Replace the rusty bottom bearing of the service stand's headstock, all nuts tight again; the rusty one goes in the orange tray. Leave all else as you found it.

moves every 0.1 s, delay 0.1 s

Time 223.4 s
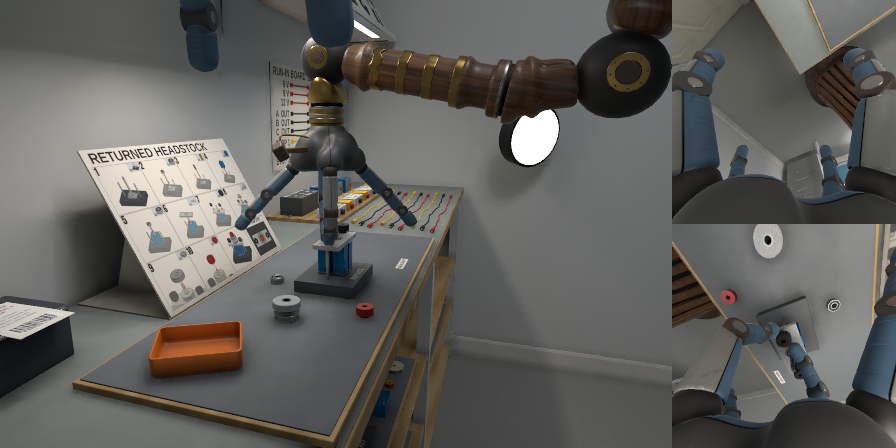C513 R496549447500600500490500599028t500477679i646500657m500524679r354500658e593487409 L471488312500600500514500599195t500610679i610500679m500390679r390500679e551429377

hold
Rt500506500m500495500
hold
R501499499500499501500t500506500m500494500
R501499499500498501500t500500499m500494500
R501499499500496500500t500505497i499500501m500494497r501500501
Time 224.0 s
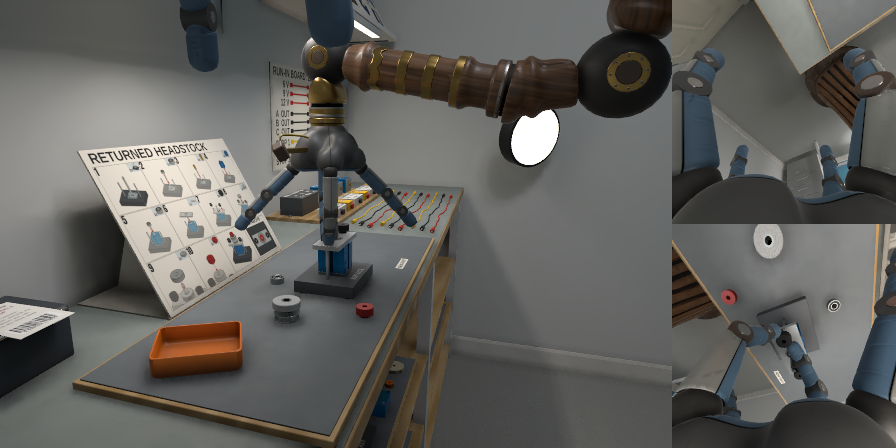C513 R496549446500600500489500599020t500480680i646500657m500520680r354500658e593487409 L471488312500600500514500599195t500610679i610500679m500390679r390500679e551429377

R501499499500490500500t500510495i493500506m500489493r507500506
R501499499500475500500
R501499499500461500500t500508496i492500506m500491495r508500506
R500499499500455500500t500508495i492500506m500490494r508500506
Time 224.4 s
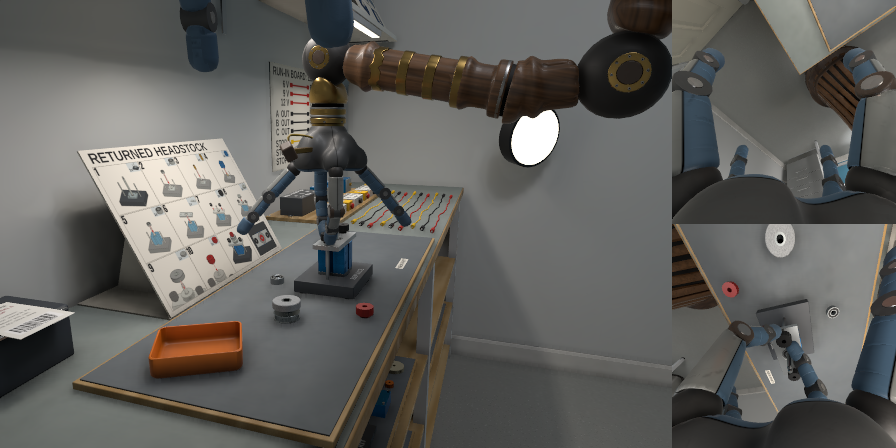C513 R496549446500600499476501597018t500481679i642500661m500519679r358500661e593487409 L471488312500600500514500599195t500610679i610500679m500390679r390500679e551429377

R500499499501454500500t500509495i492500506m500488493r508500506
R501498499501454500500t500510495i492500505m500486493r508500505
R501498499500455500500t500511494i492500505m500486492r508500505
R500499499500455500500i492500505m500485492r508500505
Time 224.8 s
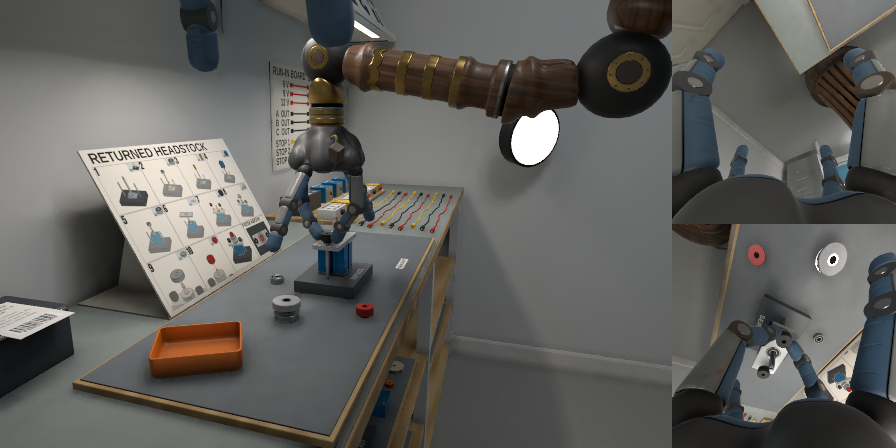C513 R496549446500600500415500552018t500481679i631500669m500519679r369500669e593487409 L471488312500600500514500599195t500610679i610500679m500390679r390500679e551429377

R500498499500454500500i492500505r508500505
R501498499500454500500i492500504r507500504
R501499499500454500500
R501498499501454500500i496500502
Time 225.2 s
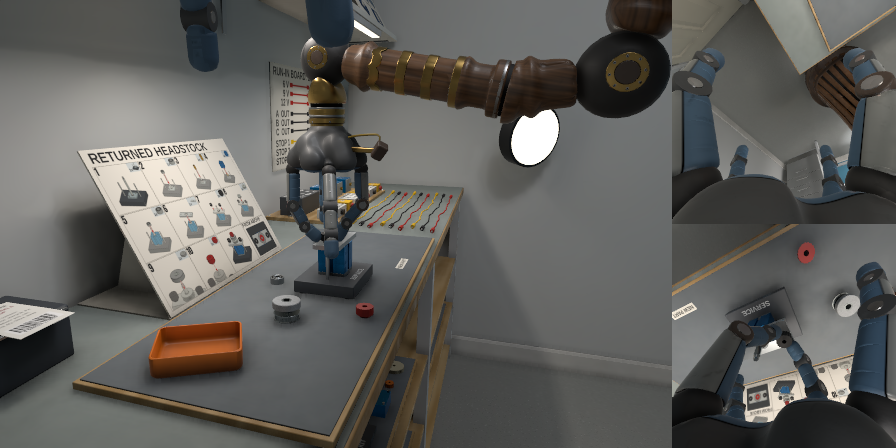C513 R496549446501600499401500484018t500482679i621500675m500519679r378500675e593487410 L471488312500600500514500599195t500610679i610500679m500390679r390500679e551429377

R501498499501455500500i496500501m499485492r502500501
R501498499500465500500
R501496498500484500500
R501495498
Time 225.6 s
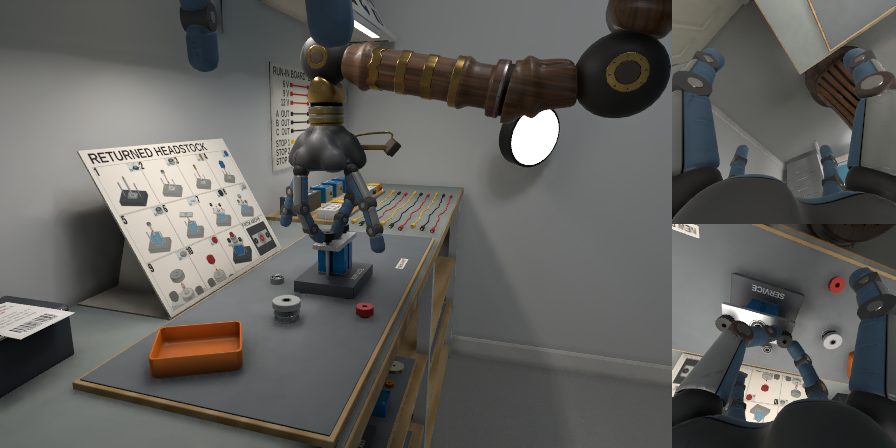C513 R496549447501600500431500428017t500482679i615500677m501519679r381500676e593487410 L471488312500600500514500599195t500610679i610500679m500390679r390500679e551429377

R501497499500500500500t500509496m498487493r501500500
Rt500505498m497491496
Ri503500499m497493496r500500499
Ri505500498m498493496r497500498
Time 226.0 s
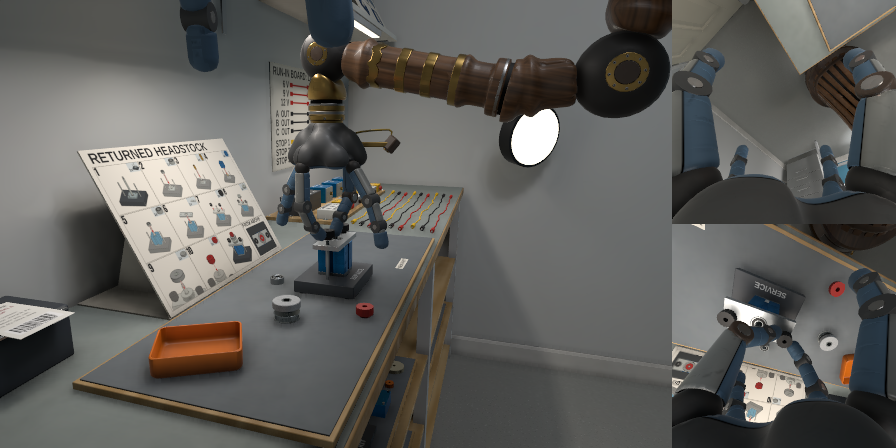C513 R496548447501600500433500426018t500481679i615500677m501519679r382500676e593487410 L471488312500600500514500599195t500610679i610500679m500390679r390500679e551429377

R501493498i506500498m500493496r496500498
R501482498i505500498r496500498
R501471497500499500500
R500464494500497500500m499492496r498500499
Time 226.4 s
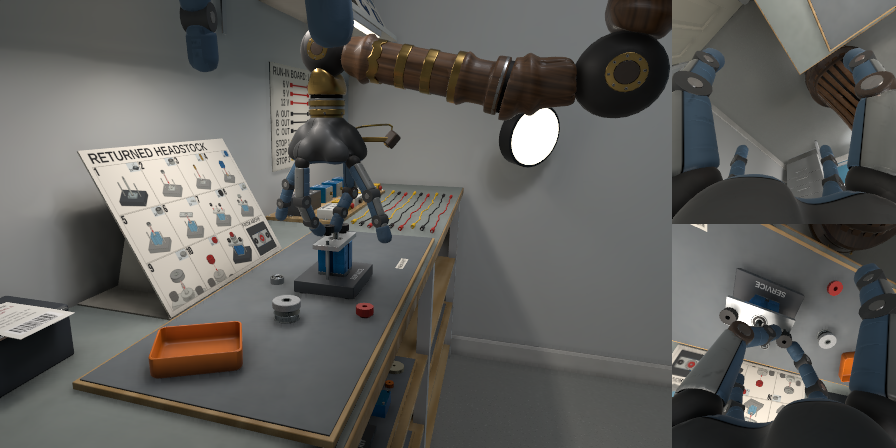C513 R496544446501600500433500426019t500481679i621500674m500520679r379500674e592487410 L471488312500600500514500599195t500610679i610500679m500390679r390500679e551429377

R499475482500495500500t500507496i499500500m499490495r501500501
R498500466500493500500t500508496i497500502m499489494r503500502
R497519455500491500500t500509496i496500502m499487494r505500502
R498526452500491500500t500505498i496500502m499492496r504500502
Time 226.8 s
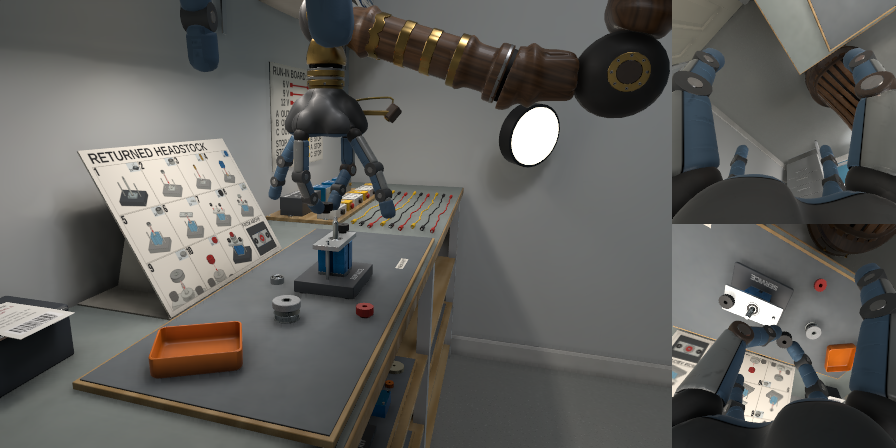C513 R495535441500600500437500422018t500482679i621500674m500520679r378500674e593487409 L471488312500600500514500599195t500610679i610500679m500390679r390500679e551429377

R498528453500491500500i499500500r501500500
R498529454500491500500t500506497m499490495
R498529456500491500500t500508496i499500500m499488494r501500500
R498528460499491501500t500509495m499487493
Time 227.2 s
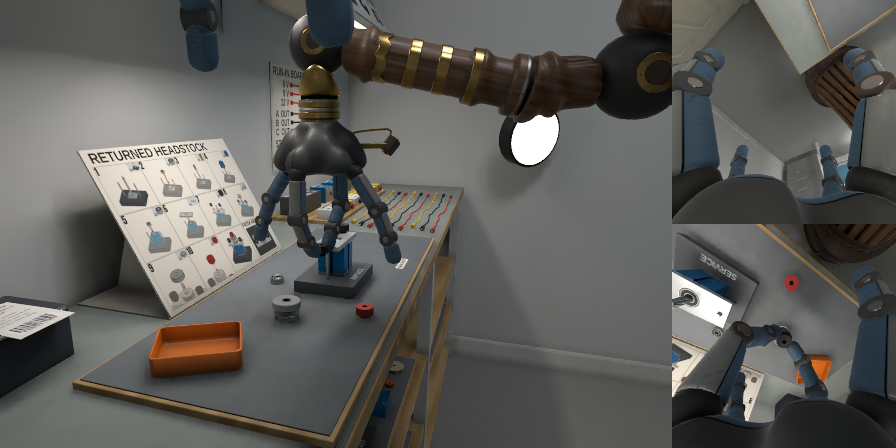C513 R494549418501600501450501413018t500482679i618500676m500519679r382500676e596487406 L471488312500600500514500599195t500610679i610500679m500390679r390500679e551429377

R499529469499492501500i498500501m499486493r501500501
R500531480500494501500t500510494m499484491r501500501
R500529491500496501500
R500525497
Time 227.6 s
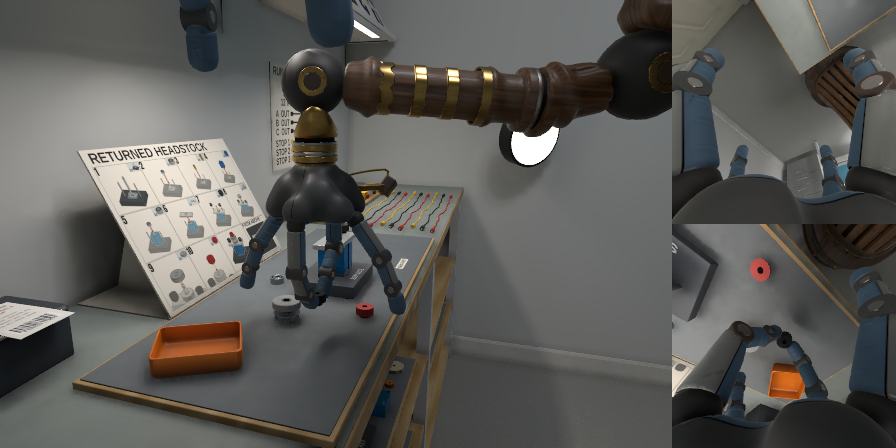C513 R493562405501600501461501408018t500482679i616500676m500519679r383500676e597487405 L471488312500600500514500599195t500610679i610500679m500390679r390500679e551429378

R500519499t500510495r501500500
R501512500
R502506500
R502502499t500509495i499500500m499487493
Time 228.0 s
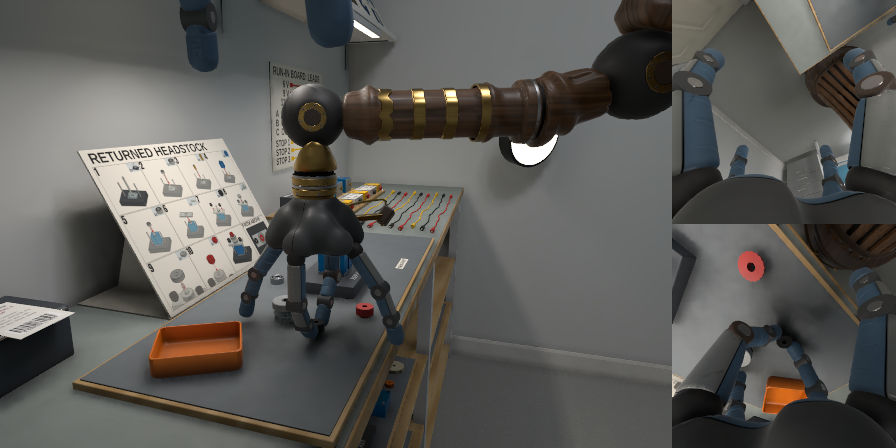C513 R492572404501600500462501407017t500482679i616500677m500519678r385500677e596487405 L471488312500600500514500599195t500610679i610500679m500390679r390500679e551429378

Rt500505497m499492496
Rt500504498i503500499m499493497r497500499
R500499499t500505498i506500498r495500498
Ri506500498r494500497
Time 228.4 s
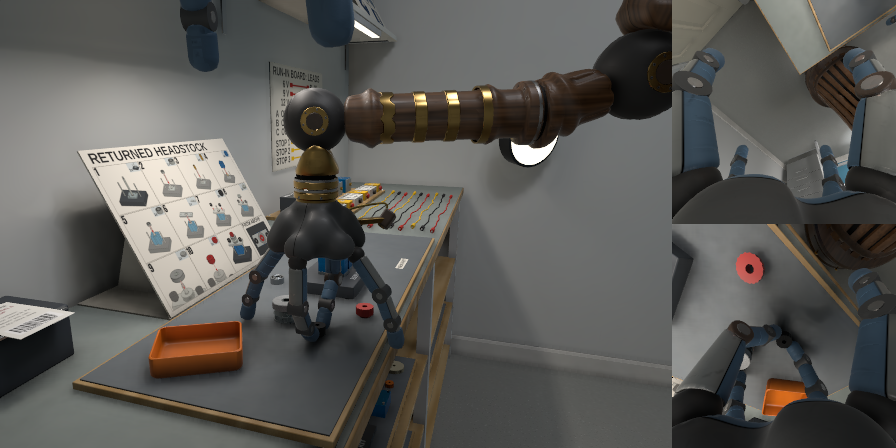C513 R493572404500600500462500407018t500481679i615500677m500519678r385500677e596487405 L471488312500600500514500599195t500610679i610500679m500390679r390500679e551429378

Ri504500498r495500498
R500499499
hold
hold
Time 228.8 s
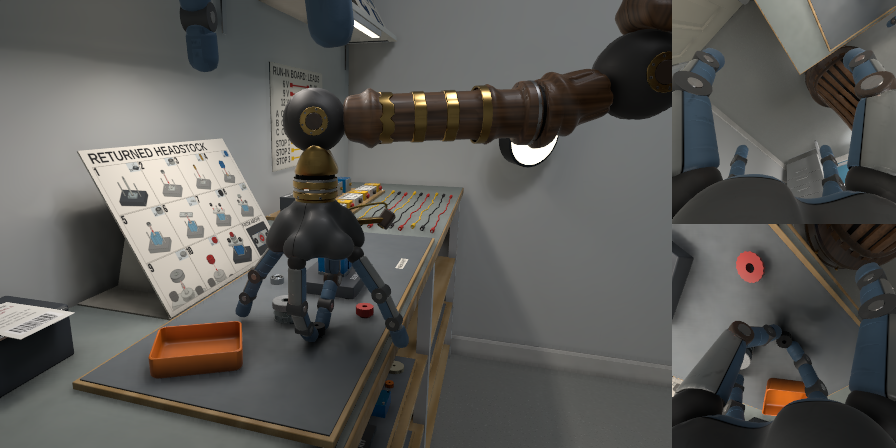C513 R492572404500600500462500407019t500481679i622500674m500519679r377500674e596487405 L471488312500600500514500599195t500610679i610500679m500390679r390500679e551429377

hold
Rt500503499m500496498
Rt500499500m500499500
Rm500501500
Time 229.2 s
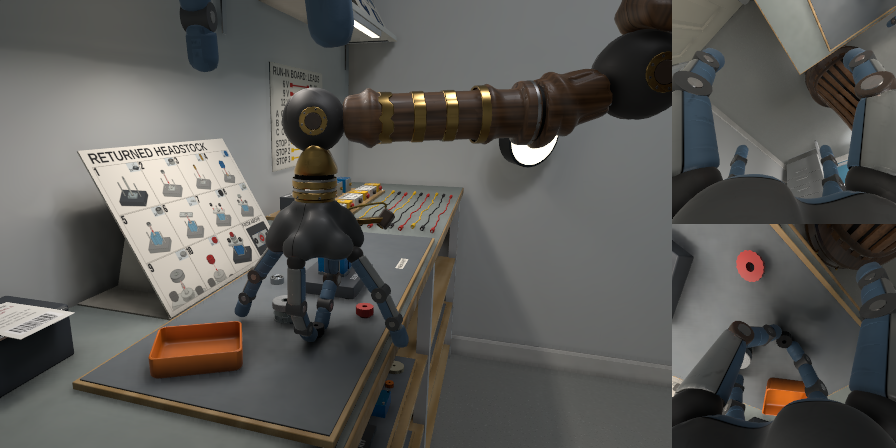C513 R492572404500600500462500407019t500481680i623500674m500520679r377500674e596487405 L471488312500600500514500599195t500610679i610500679m500390679r390500679e551429377

Rt500498500m500502500
Rt500498500m500502500
Rt500497500m500503500
Rt500494500i510500494m500506500r490500494
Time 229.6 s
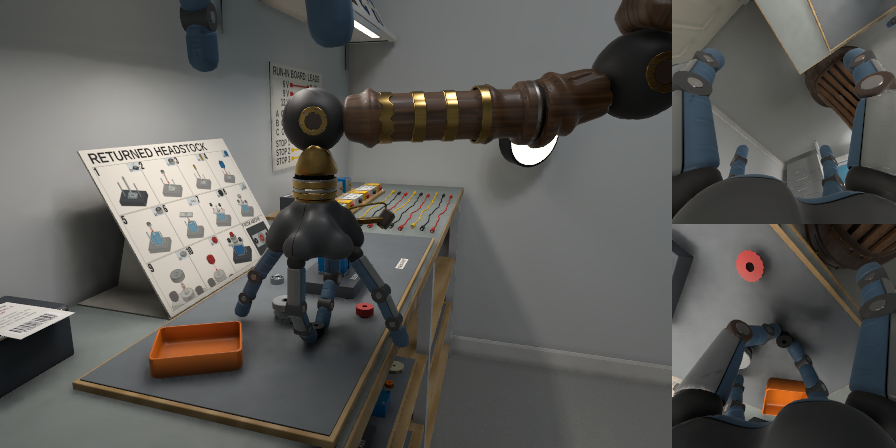C513 R492572404500600500462500407023t500479680i623500674m500522679r377500674e596487405 L471488312500600500514500599195t500610679i610500679m500390679r390500679e551429377

Rt500495499i515500490m500504499r484500490
Ri516500489m500503500r485500489
Ri512500491r489500491
R501494499i508500494r495500496
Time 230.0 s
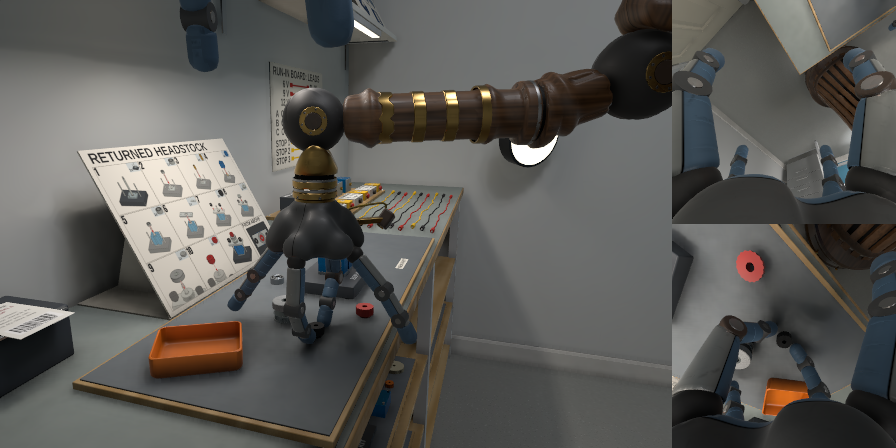C513 R492572404500600500462500407033t500473679i634500667m500526679r364500666e596487405 L471488312500600500514500599195t500610679i610500679m500390679r390500679e551429377

R501484499i506500496r492500493
R501472499
R501461499i501500499
R500455500500504499500i501500499r495500496
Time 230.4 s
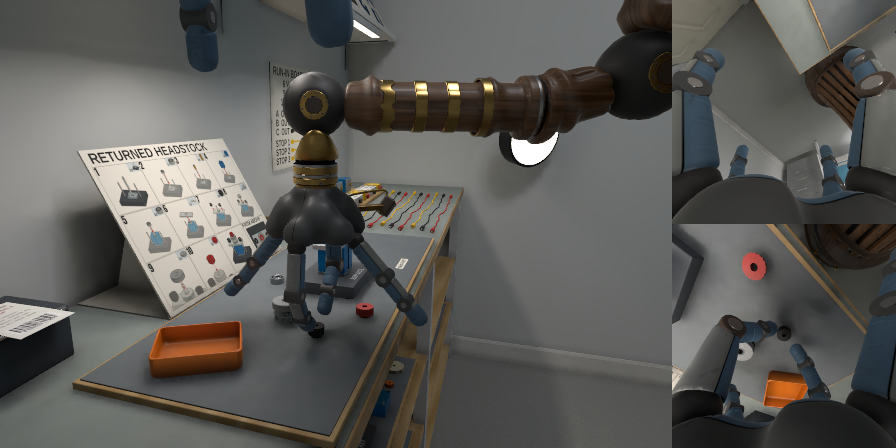C513 R493566404500600500462500407034t500473679i645500658m500527679r359500662e597487405 L471488312500600500514500599195t500610679i610500679m500390679r390500679e551429377

R500454502500512499500
R502458509500523499500
R504466521500533499500
R505474531500539500500
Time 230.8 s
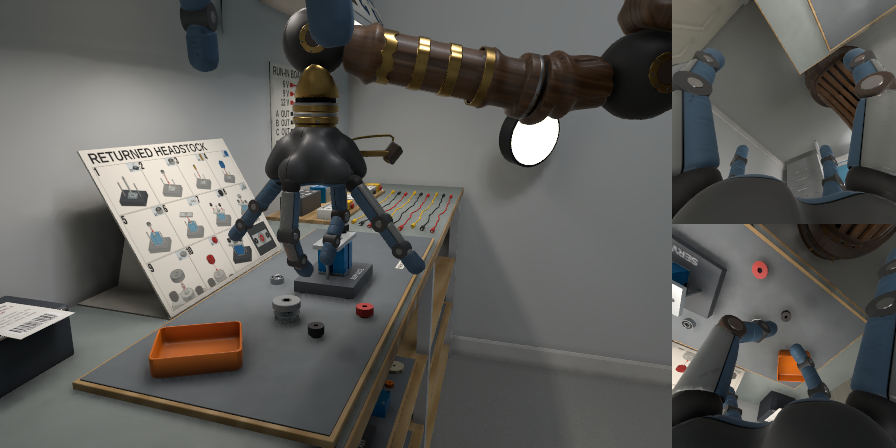C513 R493546406500600500445500416034t500473679i644500659m500527679r355500658e597487405 L471488312500600500514500599195t500610679i610500679m500390679r390500679e551429377

R506481538500541500500
R507487540500540499500
R507492541500540499500
R508495542500540500500
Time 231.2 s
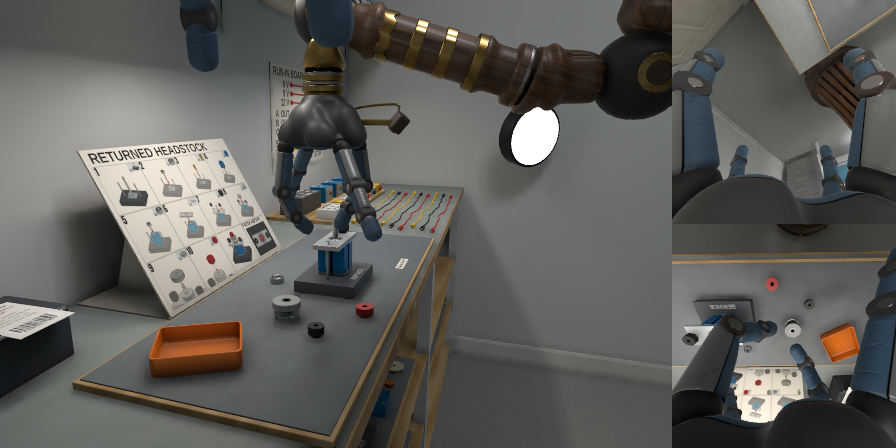C513 R495538422500600500407500463034t500473679i645500659m500527679r354500658e596487406 L471488312500600500514500599195t500610679i610500679m500390679r390500679e551429377

R508497542500540500500
R508498542500540500500
R508499542501540500500
R508499541501540499500
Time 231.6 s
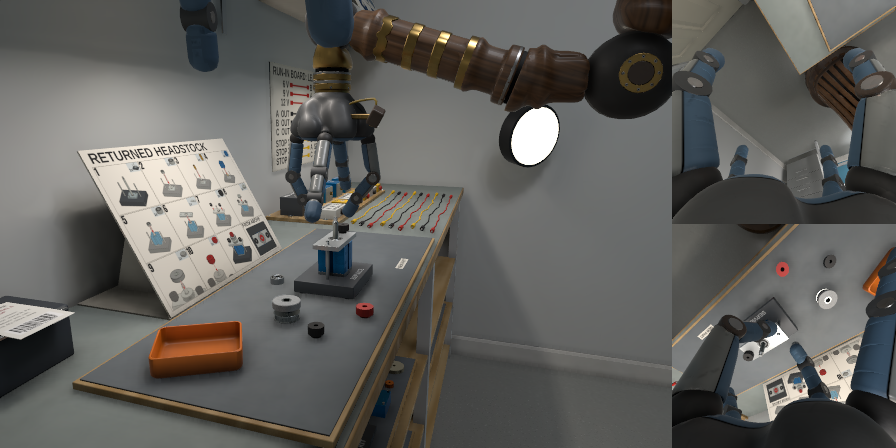C513 R498536439500600499401500517034t500473679i645500659m500527679r354500658e595487409 L471488312500600500514500599195t500610679i610500679m500390679r390500679e551429377

R507498540501540500500
R506498536501540500500
R506499530500540500500
R505498523501540500500
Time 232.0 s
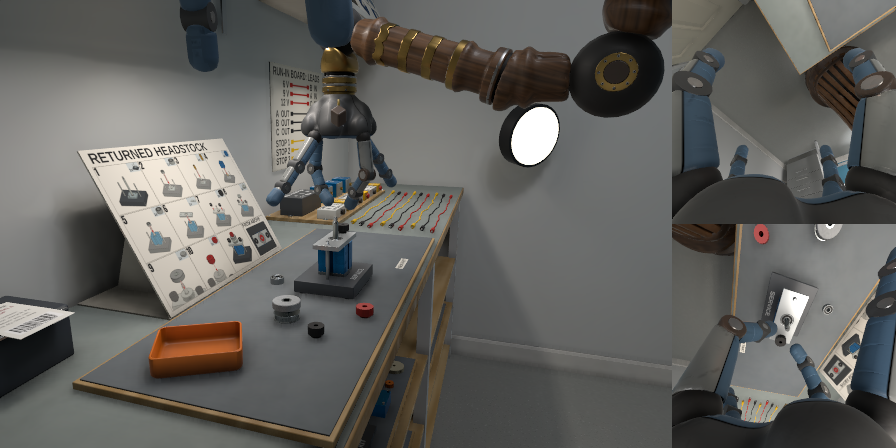C513 R501536459500600499436501577034t500473679i645500659m500527679r354500658e591487412 L471488312500600500514500599195t500610679i610500679m500390679r390500679e551429377

R504499515501540500500
R503499508501530500500
R502498503501514500500
hold
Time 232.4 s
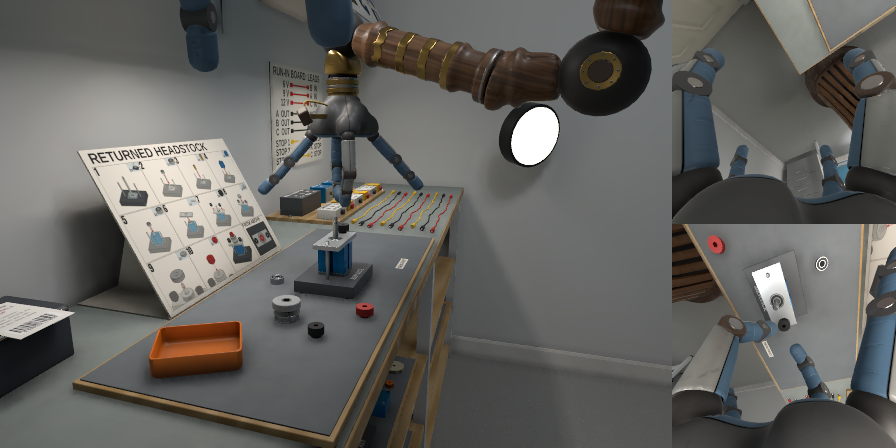C513 R502536467500600499487501599034t500473679i645500659m500527679r354500658e589486413 L471488312500600500514500599195t500610679i610500679m500390679r390500679e551429377

hold
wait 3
R501499498
hold
hold
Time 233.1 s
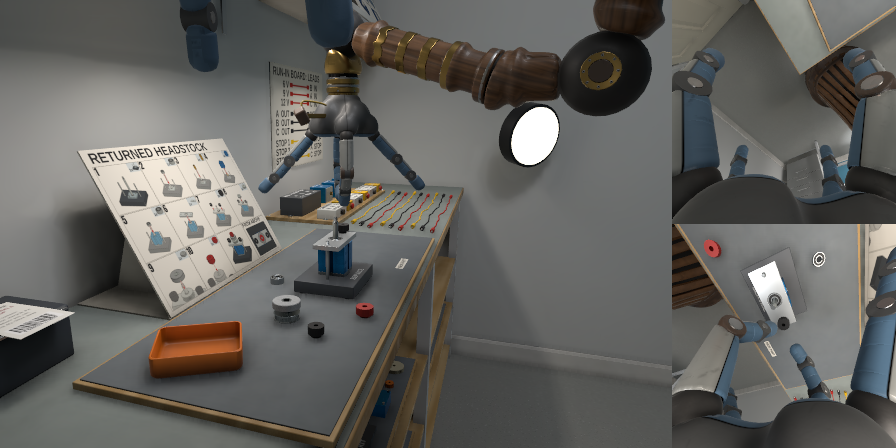C513 R502536467500600500490500599034t500473679i645500659m500527679r354500658e589486413 L471488312500600500514500599195t500610679i610500679m500390679r390500679e551429377

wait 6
R502508499
R502516499
R501520499
R501520499
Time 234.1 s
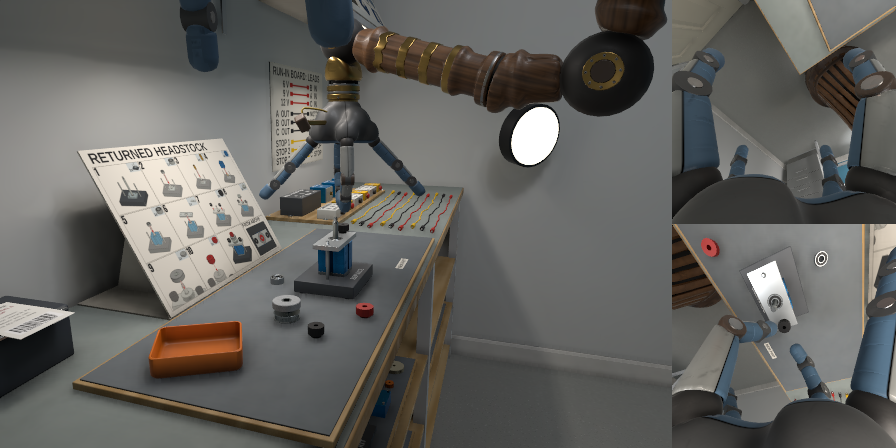C513 R502540467500600500490500599034t500473679i645500659m500527679r354500658e590486413 L471488312500600500514500599195t500610679i610500679m500390679r390500679e551429377

R501517499
R501513499500500501500
R501509498
R501506499
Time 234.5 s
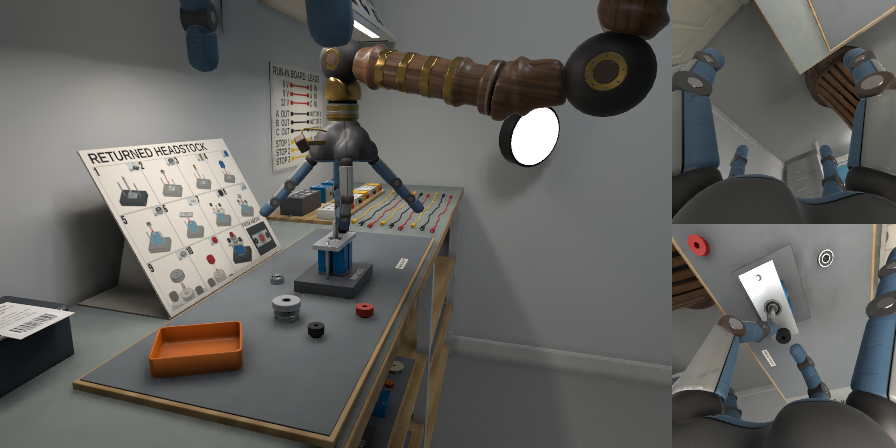C513 R502548467500600499490501599034t500473679i645500659m500527679r354500658e591487413 L471488312500600500514500599195t500610679i610500679m500390679r390500679e551429377

R501502499
hold
hold
Rt500505500m500495500
